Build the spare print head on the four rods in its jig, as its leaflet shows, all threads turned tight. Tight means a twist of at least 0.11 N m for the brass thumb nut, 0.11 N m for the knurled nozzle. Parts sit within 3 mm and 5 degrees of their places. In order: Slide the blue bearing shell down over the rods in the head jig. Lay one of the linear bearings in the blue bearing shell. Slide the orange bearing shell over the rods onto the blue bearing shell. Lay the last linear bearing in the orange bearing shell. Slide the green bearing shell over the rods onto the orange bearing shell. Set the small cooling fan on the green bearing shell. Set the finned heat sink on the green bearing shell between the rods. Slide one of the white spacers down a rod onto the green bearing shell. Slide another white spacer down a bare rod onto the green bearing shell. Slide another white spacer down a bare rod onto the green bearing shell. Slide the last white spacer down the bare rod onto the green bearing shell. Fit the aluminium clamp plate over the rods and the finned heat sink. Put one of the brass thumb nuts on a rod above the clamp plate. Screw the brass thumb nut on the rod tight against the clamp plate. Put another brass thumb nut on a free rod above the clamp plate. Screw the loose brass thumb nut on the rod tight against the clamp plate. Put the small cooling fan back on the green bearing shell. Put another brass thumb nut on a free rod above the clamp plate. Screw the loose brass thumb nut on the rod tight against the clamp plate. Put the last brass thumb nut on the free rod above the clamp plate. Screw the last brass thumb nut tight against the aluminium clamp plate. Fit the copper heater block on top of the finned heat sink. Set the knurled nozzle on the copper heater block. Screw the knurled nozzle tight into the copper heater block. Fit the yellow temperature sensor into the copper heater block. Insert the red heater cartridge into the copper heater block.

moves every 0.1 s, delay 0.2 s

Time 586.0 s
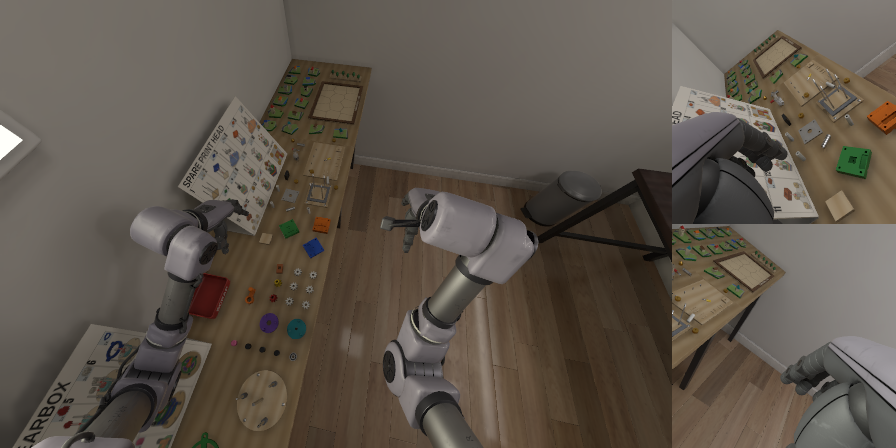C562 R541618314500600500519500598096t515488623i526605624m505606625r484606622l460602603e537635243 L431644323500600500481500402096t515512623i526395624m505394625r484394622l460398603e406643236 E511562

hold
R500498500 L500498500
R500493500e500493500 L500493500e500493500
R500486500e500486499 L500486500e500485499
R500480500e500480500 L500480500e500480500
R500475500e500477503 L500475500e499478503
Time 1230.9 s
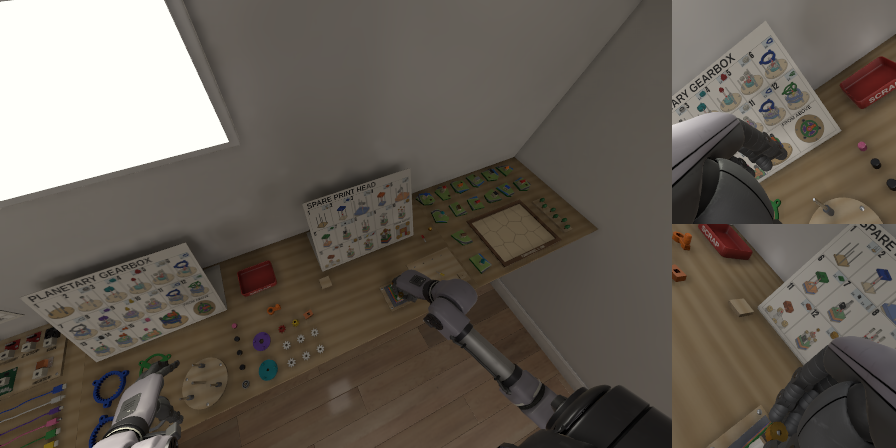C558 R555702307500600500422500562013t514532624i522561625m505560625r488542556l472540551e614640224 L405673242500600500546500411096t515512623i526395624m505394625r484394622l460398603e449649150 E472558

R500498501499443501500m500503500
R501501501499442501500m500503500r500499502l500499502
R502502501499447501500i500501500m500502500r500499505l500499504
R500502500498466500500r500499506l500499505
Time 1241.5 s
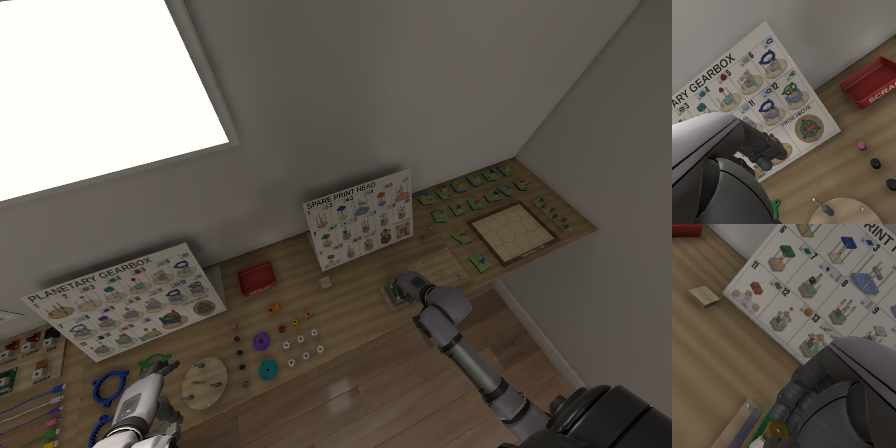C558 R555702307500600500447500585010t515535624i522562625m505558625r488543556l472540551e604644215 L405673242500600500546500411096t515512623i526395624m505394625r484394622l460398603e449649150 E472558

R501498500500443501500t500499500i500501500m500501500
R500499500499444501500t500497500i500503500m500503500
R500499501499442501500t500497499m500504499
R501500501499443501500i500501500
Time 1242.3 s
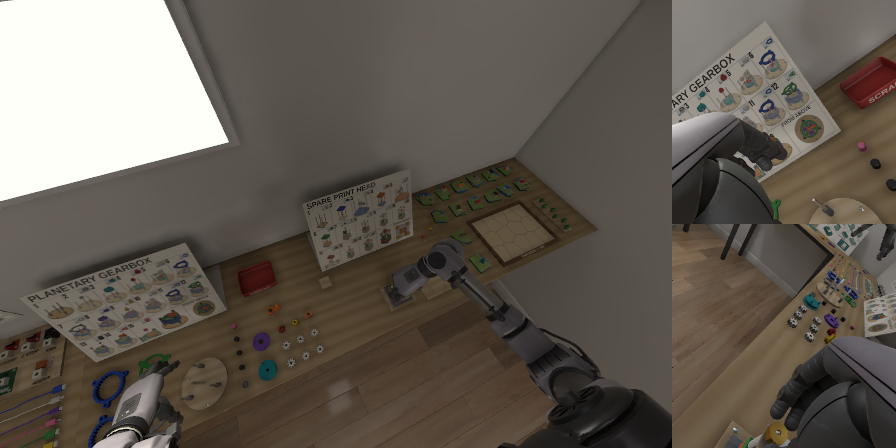C558 R556702308500600501410500456020t515530624i522565625m505564625r488542556l472539551e609641251 L405673242500600500547500411096t515512623i526395624m505394625r484394622l460398603e449649150 E472558

R500500500r500499504l500499504
hold
Rt500502500m500499500r500500501
Rt500506500i500496500m500496500
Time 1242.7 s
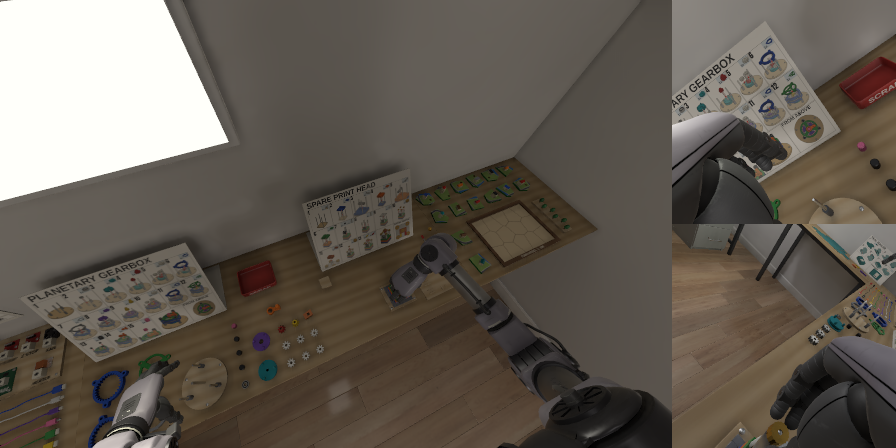C558 R556702308500600500422500438022t515528625i522565625m505565625r489540565l473538558e605643253 L405673242500600500546500411096t515512623i526395624m505394625r484394622l460398603e449649150 E472558

hold
Rt500505500i500496500m500496500
Rt500505500i500501500m500496500
Rt500501500i500501500m500498500
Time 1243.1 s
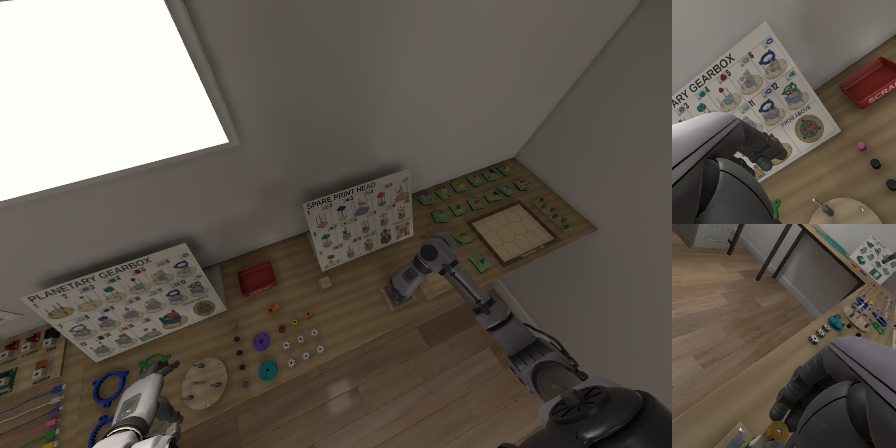C558 R556702308500600500422500438016t515532625i522563625m505563625r489540566l473537559e605643253 L405673242500600500546500411096t515512623i526395624m505394625r484394622l460398603e449649150 E472558

Rt501505498i500497499m500499499
Rt501510497i500494499m500496498r500500497l500500498
R500500500500504500500t501507498i500496500m500497499
R499500499500525500500t501507498i500497499m500497499r500500497l500500497
R499499498500547500500t501508497i500496498m500496498r500500497
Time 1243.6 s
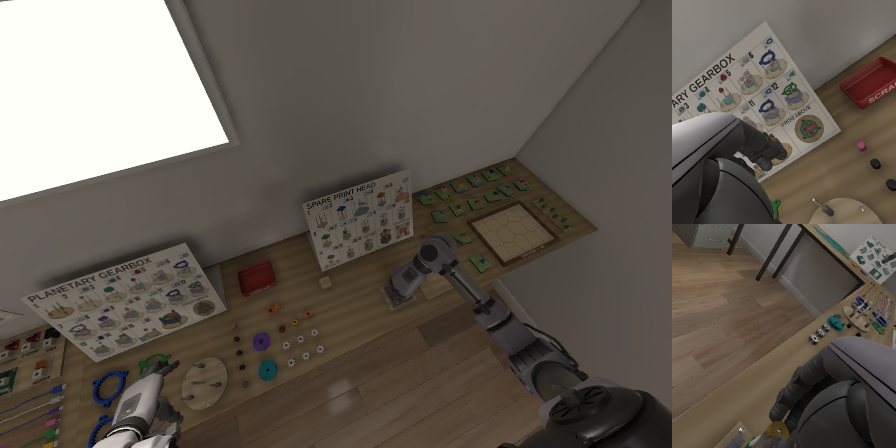C558 R556702308500600500422500438011t515535624i522562625m505561625r489540565l473537559e605643253 L405673242500600500546500411096t515512623i526395624m505394625r484394622l460398603e449649150 E472558

R499499498500559500500t501510497i500495498l500500498
R498499499500560500500t502511496m500496498r500500497l500500498
R497498499501561501500t502512496i500494498m500495498r500501497l500500498
R498498500502561501500t503513496l500501498
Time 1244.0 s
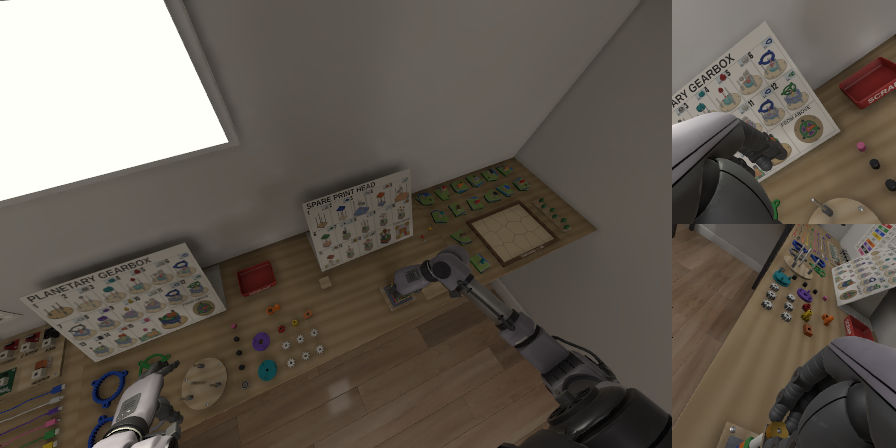C558 R556702307501600500400501490010t514535624i522561625m505560625r489540561l473537556e617637244 L405673242500600500546500411096t515512623i526395624m505394625r484394622l460398603e449649150 E472558

R498500500502561501500r500501498l500501498
R498501500501557500500r500501498l500501498
R498500500501536500500
R498500501501514500500
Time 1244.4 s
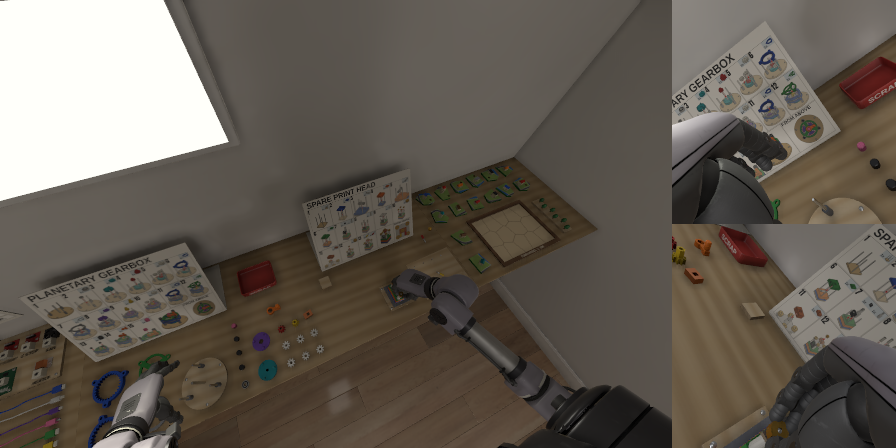C558 R556702307500600499429501571009t514536624i522561625m505560625r488541558l473538553e612641221 L405673242500600500546500411096t515512623i526395624m505394625r484394622l460398603e449649150 E472558

R501500502501503499500t502510497i500495499m500496499r500501499l500501499
R500500500t502508497i500496499m500497499
Rt502509497i500495499r500501500l500501499
hold
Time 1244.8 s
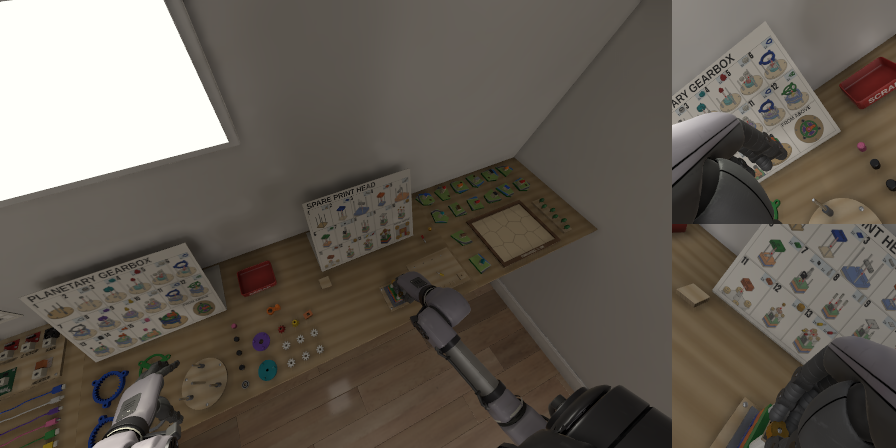C558 R555702307500600500456500590010t514536624i522561625m505560625r488542556l473539552e601646213 L405673243500600500546500411096t515512623i526395624m505394625r484394622l460398603e449649150 E472558

R500500500500497500500t501504499i500498499m500499499
R499500500500491500500t500500501i500501500m500500501
R500499500500478500500t500499500m500501500
R501498500500460500500i500501500
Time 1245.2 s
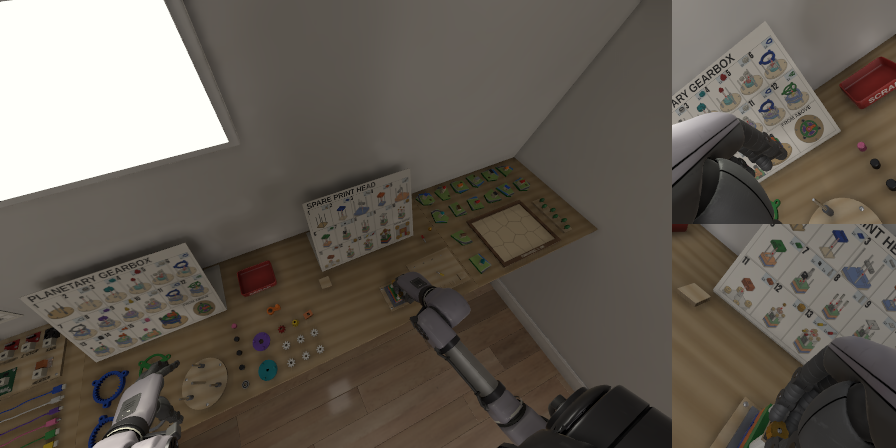C558 R555703307500600500454500589010t514535624i522561625m505560625r488543556l472540551e601645213 L405673242500600500546500411096t515512623i526395624m505394625r484394622l460398603e449649150 E472558

R502498500500448500500t500500499i500501500m500501499
R501498501499444500500t500499500i500502500m500501500
R500498501499444501500t500497500i500503500m500503500
R500498500499443501500i500502500m500503500
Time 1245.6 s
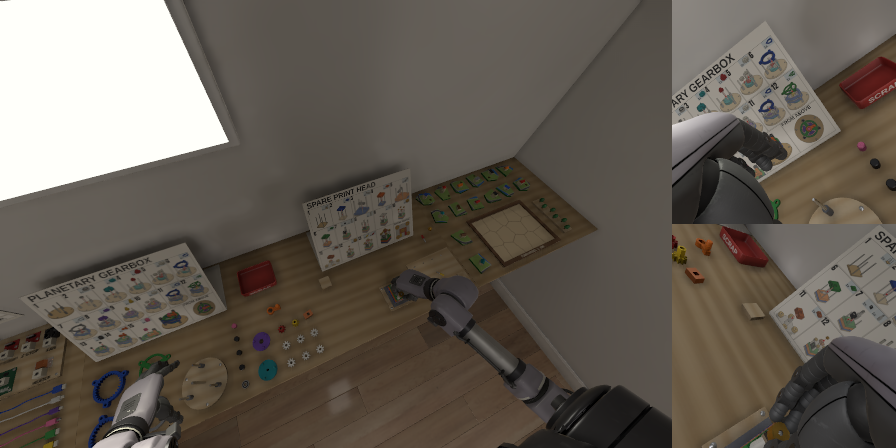C558 R556702307501600501416500554014t514533624i522563625m505562625r488543556l472540551e616638227 L405673242500600500546500411096t515512623i526395624m505394625r484394622l460398603e449649150 E472558

R501499501499442501500i500499500m500501500
R501502502499442500500t500498500i500499500r500498504l500498504
R501502501499455500500m500501500r500497506l500499504
R500501500498478500500t501498500i500501500m500501500r500498507l500499505
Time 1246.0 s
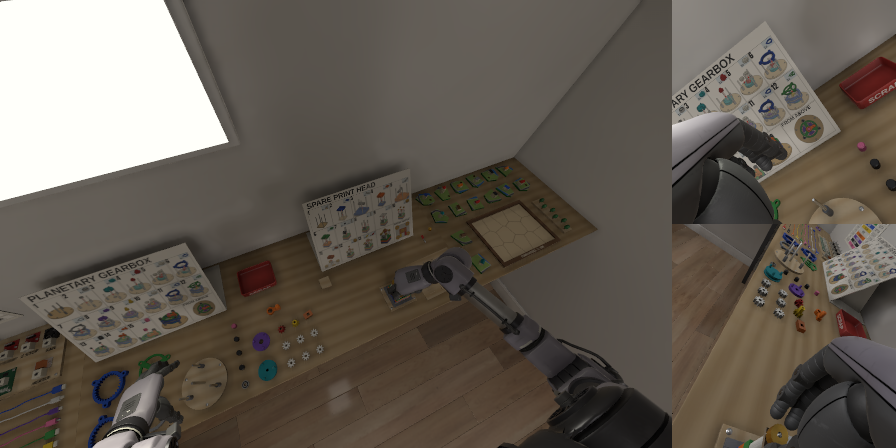C558 R556702307501600501403501475019t514531624i522565625m505565625r488543556l472540551e616638246 L405673242500600500546500411096t515512623i526395624m505394625r484394622l460398603e449649150 E472558

Rr500499506l500499505
hold
Rr500500502
R500500500t500504500i500497500m500497500l500500501
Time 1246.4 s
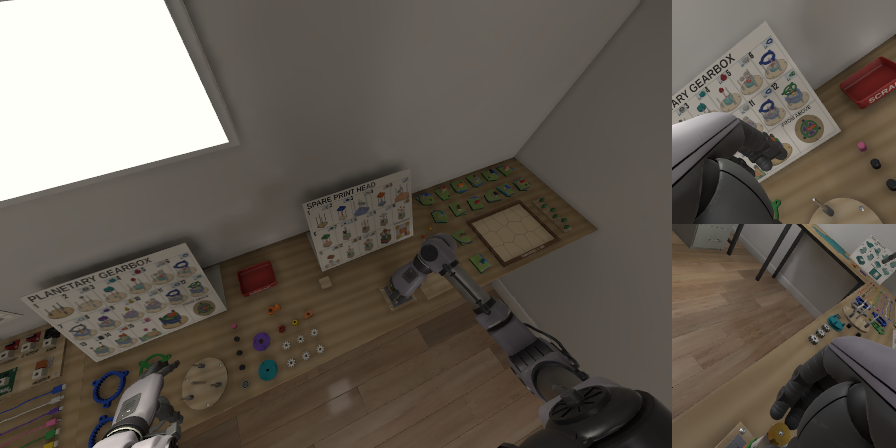C558 R556703308500600500422500438021t515529624i522565625m505565625r489540564l473538557e605643253 L405673242500600500546500411096t515512623i526395624m505394625r484394622l460398603e449649151 E472558

Rt500505500i500496500m500495500l500500501
Ri500496500
Rt500504500i500495500m500495500
Rt500504500i500496500m500501500
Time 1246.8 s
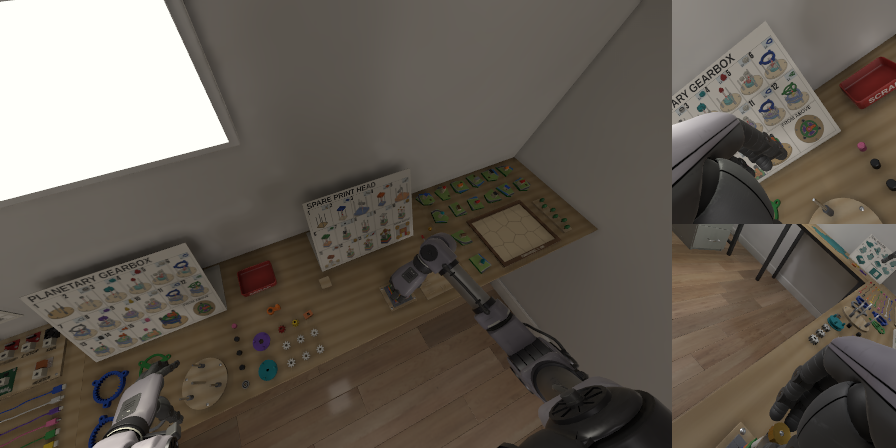C558 R556703308500600500422500438016t515531624i522563625m505563625r489540566l473538559e605643253 L405673242500600500546500411096t515512623i526395624m505394625r484394622l460398603e449649150 E472558

Rt500499500i500495500m500501500
Rt500504498i500498499m500496498
Rt501509497i500496498m500494498r500500497l500500498
R500500500500513500500i500497498
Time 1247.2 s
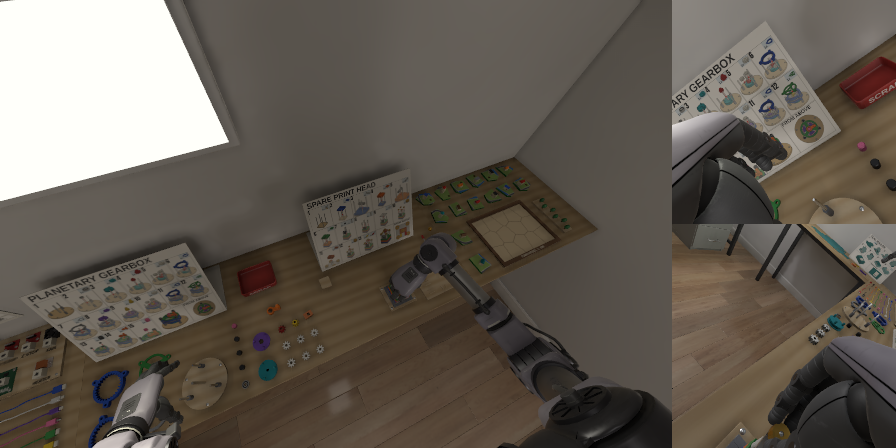C558 R556702308500600500421500438012t515533625i521559626m505562626r489540566l473538559e605643253 L405673242500600500546500411096t515512623i526395624m505394625r484394622l460398603e449649150 E472558

R499499499501537500500i500496499r500500497l500500497
R499499499501554500500t501509498r500500497
R498499499500560500500t501510497i500495498m500494498l500500498
R498498500500560501500t501512496r500500497l500500498
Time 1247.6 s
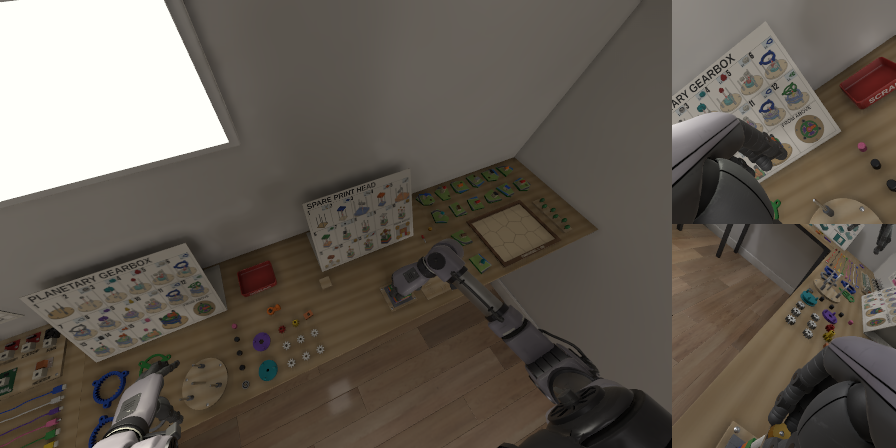C558 R556702308501600500409501458010t515535624i521559625m505560625r489540563l473538557e611640249 L405673243500600500546500411096t515512623i526395624m505394625r484394622l460398603e449649150 E472558

R498498500501561501500i500495498m500493497r500501497l500500498
R498499499502561500500l500501498
R498501500502561500500r500501498l500501498
R498501500502548500500
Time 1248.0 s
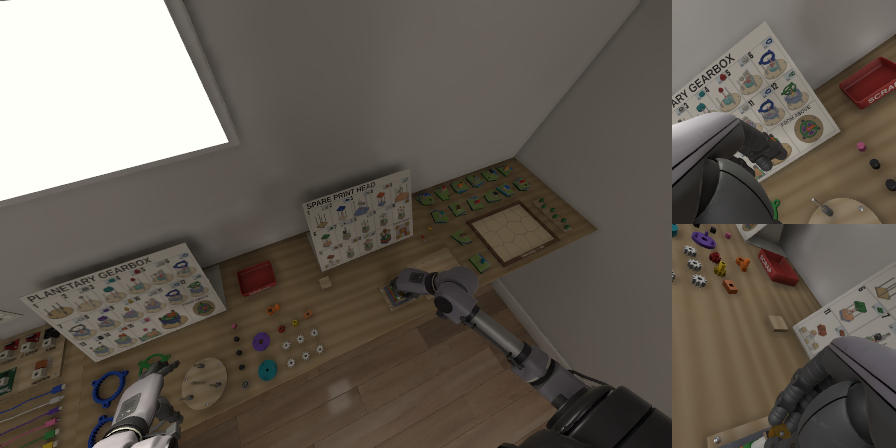C558 R556702307500600499415501553009t515535624i521558625m505561625r488541558l473538554e619637231 L405673242500600500546500411096t515512623i526395624m505394625r484394622l460398603e449649150 E472558

R499500500501524500500r500501498l500501498
R501500501501507499500
R501500501
hold
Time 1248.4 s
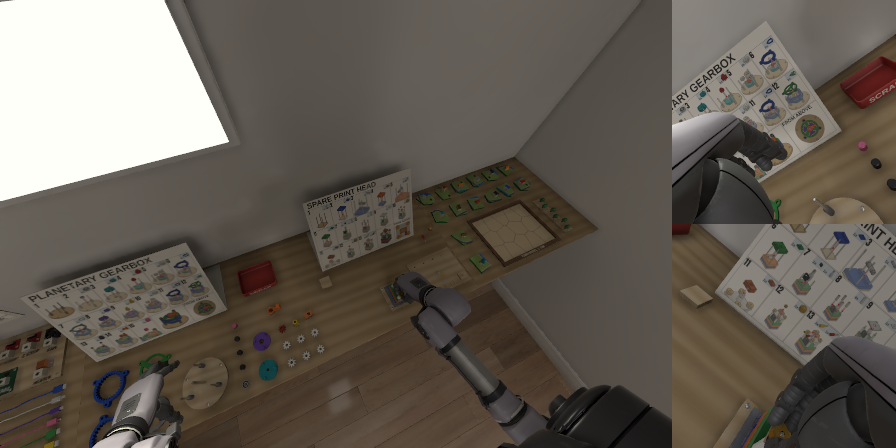C558 R557703302499600500455500589009t515535624i521558625m505560625r488542556l472539552e603646207 L407674237500600500546500411096t515512623i526395624m505394625r484394622l460398603e451650145 E472558

Rt502510497i500496499m500494498r500501500l500501499
R501499501500498500500t501506498i500498499m500496498l500501500
R501499500500493500500t500501500i500499500m500499500r500499500l500500501
R501499500500482500500t499500500i500501500m500501500r500499500l500499501
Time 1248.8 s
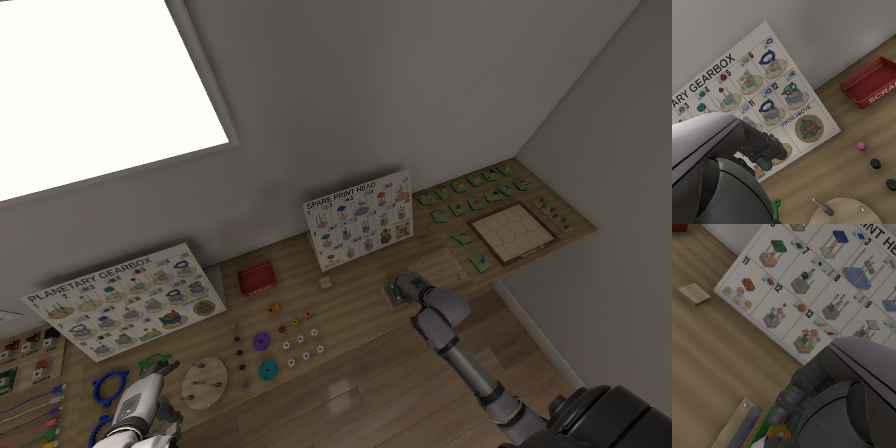C558 R555703307500600500455500589009t515535624i521558625m505560625r488543556l472540551e600646212 L405673242500600500546500411096t515512623i526395624m505394625r484394622l460398603e449649150 E472558

R501499500500465500500t499500500l500499500
R501498500499451500500t500500499i500501500m500501500
R501497501499446500500t500499500i500501500m500501500
R501498501499445501500t500497500i500503500m500503500
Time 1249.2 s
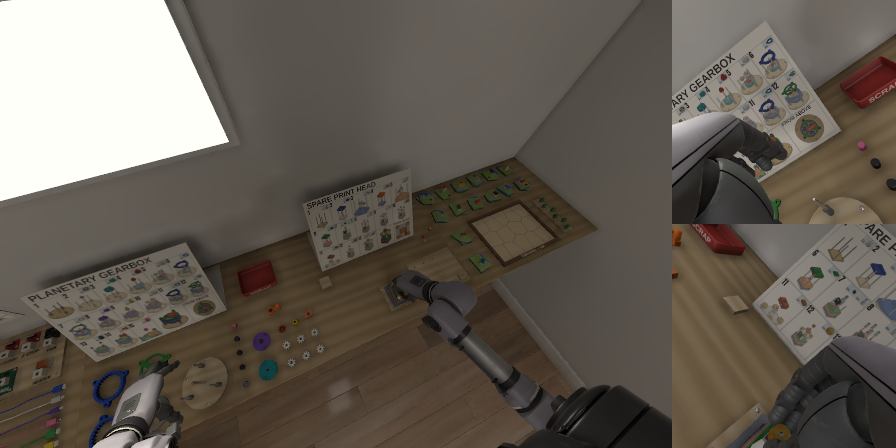C558 R556702307501600500425500567013t515533624i522560625m505562626r488542556l472539552e610642219 L405673242500600500546500411096t515512623i526395624m505394625r484394622l460398603e449649150 E472558

R500499501499445501500t500497500
R500499501499445501500
R501501501499444501500i500502500r500499504l500499503
R501502501499452501500t500499500i500502500r500499505l500499505
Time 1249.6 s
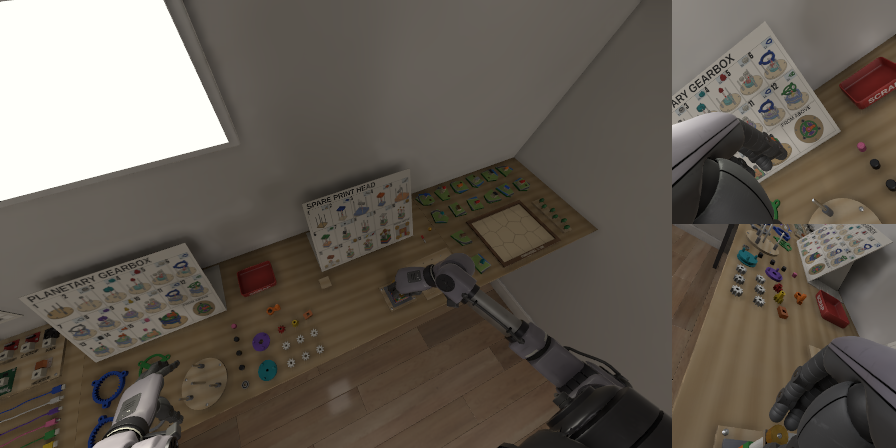C558 R556702307501600501400501493018t515530624i522562625m505565626r488542556l472539551e619636241 L405673242500600500546500411096t515512623i526395624m505394625r484394622l460398603e449649150 E472558

R500501500499474500500r500499507
Rr500499506l500499504
Ri500501500l500499503
R500500501499500500500r500500502l500500503
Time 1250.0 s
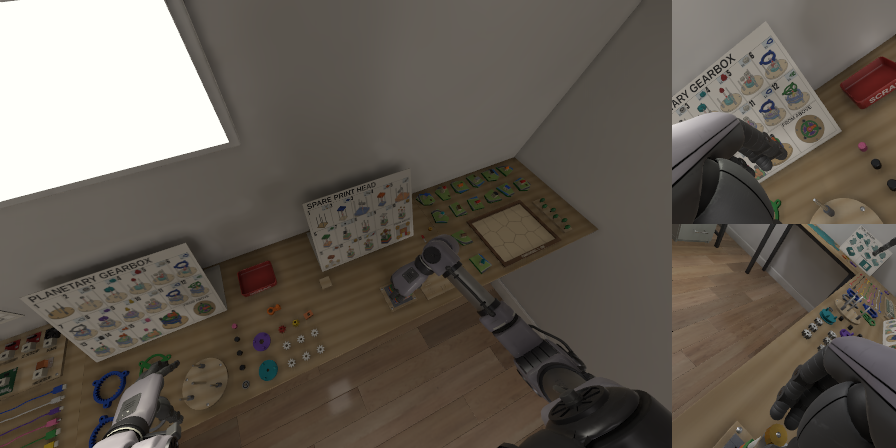C558 R556702308500600501418500442021t515529624i522564625m505565626r489540562l473538556e607642252 L405673242500600500546500411096t515512623i526395624m505394625r484394622l460398603e449649150 E472558

Rr500500501
R500500500r500500501
Rt500502500i500498500m500496499
Rt500504500i500496500m500494499
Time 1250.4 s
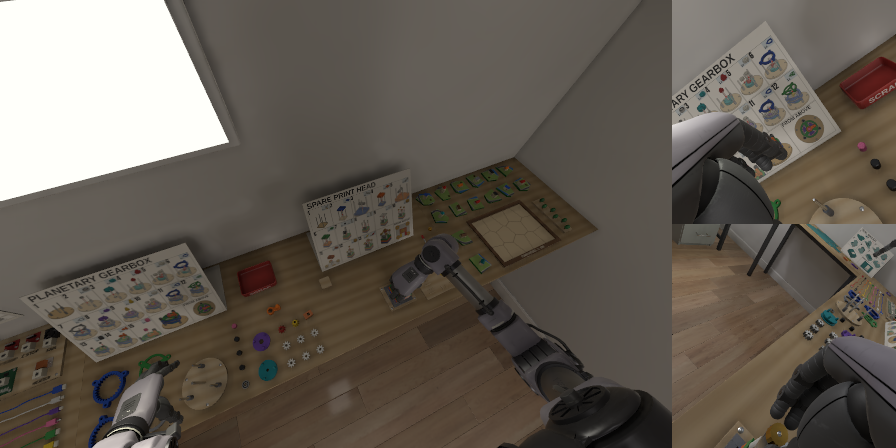C558 R556702308500600500418500442021t515529624i522565625m505565626r489540565l473538559e607642252 L405673242500600500546500411096t515512623i526395624m505394625r484394622l460398603e449649150 E472558

hold
Rt500504500i500496500m500496500
Rt500499500i500496500m500501500
Rt500498500i500496500m500501500
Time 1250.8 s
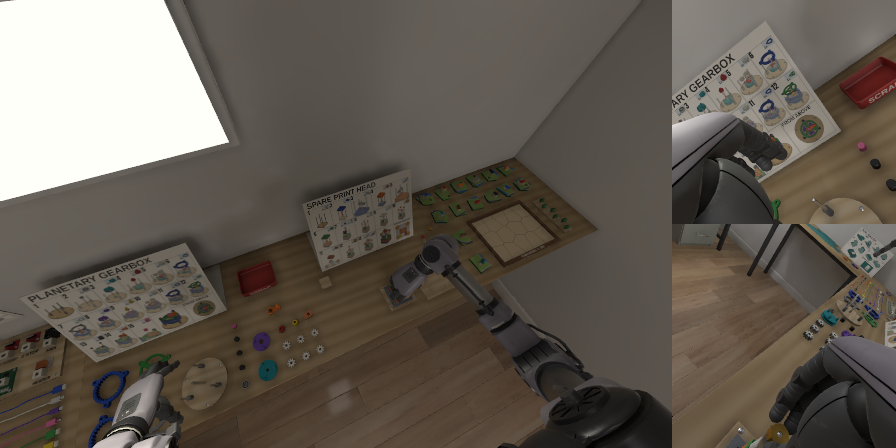C558 R556702308500600500418500442014t515532624i522562625m505560625r489540566l473538560e607642252 L405673242500600500546500411096t515512623i526395624m505394625r484394622l460398603e449649150 E472558

Ri500496500
Rt501512497i500496498m500494498r500500499l500500499
Rt502523492i499491496m500489495r500500497l500500497
Rt502520493m500491496
Rt502522492i499490496m500490496r500500497l500500498
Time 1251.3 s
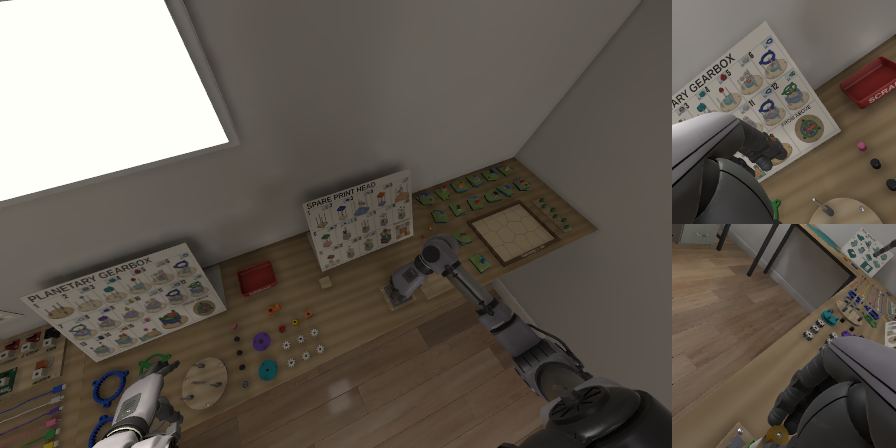C558 R556702308500600500418500442012t515532624i521558625m505560625r489540566l473538559e607642252 L405673242500600500546500411096t515512623i526395624m505394625r484394622l460398603e449649150 E472558

Rt503524490i499488495m500488494r500500497l500500498
Rr500500497l500500498
Rt502524490r500500497l500500498
Rr500501497l500501498
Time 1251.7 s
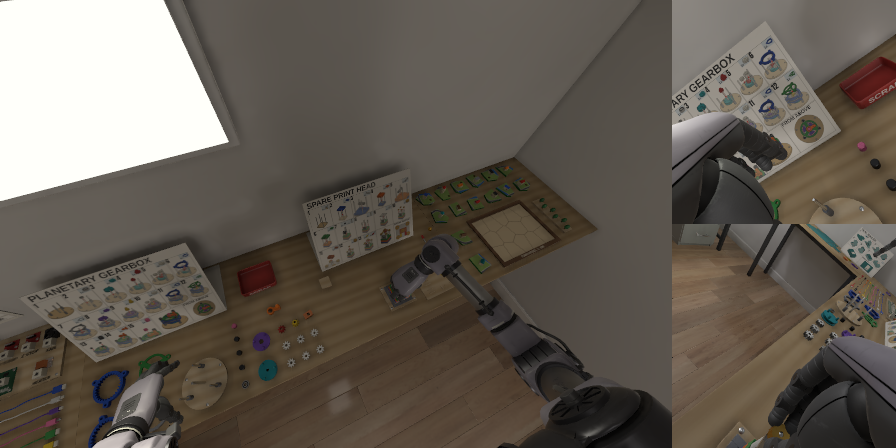C558 R556703308500600500418500442008t515535624i521557624m505559625r489540562l473538556e607642252 L405673242500600500546500411096t515512623i526395624m505394625r484394622l460398603e449649150 E472558

hold
Rr500501498l500501498
R499500500500503500500
R499500500500511500500
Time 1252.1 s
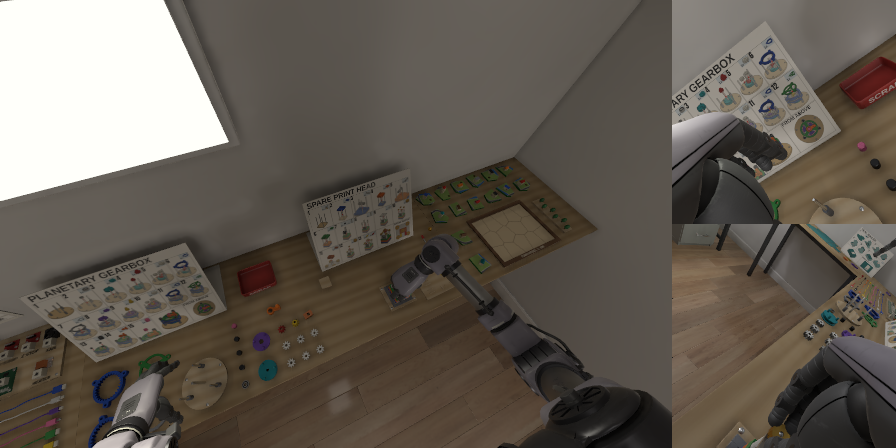C558 R556703308500600500418500442008t515535624i521557624m505559624r488541558l473539554e607642252 L405673242500600500546500411096t515512623i526395624m505394625r484394622l460398603e449649150 E472558

R500501500500518500500r500501499l500501499
R501501499500520500500
R500500500501520500500t504525489m500486493r500502499l500501499
R499500500501520500500i499488495
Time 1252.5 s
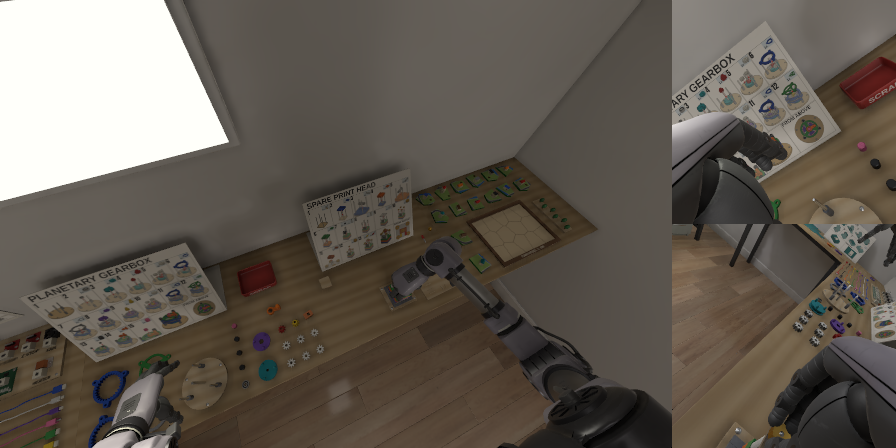C558 R556703308500600499411500455008t514535623i521557624m505559625r488542556l472539552e610641250 L405673242500600500546500411096t515512623i526395624m505394625r484394622l460398603e449649150 E472558

R500501500500521500500t504524490i499489496m500487494
R500501500500520500500
R500500500500520500500t504525489i499488495m500486493
R499500500500521500500t504529487i499486494m500484492
